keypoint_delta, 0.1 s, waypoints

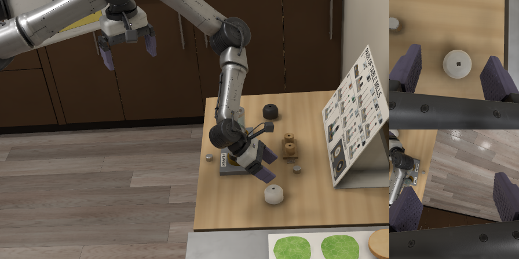R -222 664 1273, 0 100 0, -89 0 -45, 94. L 92 1175 1458, 70 71 -12, -17 1 -98, 78. Base. Camera 2127, -6 57 82, 99 11 0

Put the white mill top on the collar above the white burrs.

R500500500 L513531482501500503498500504 B500500500
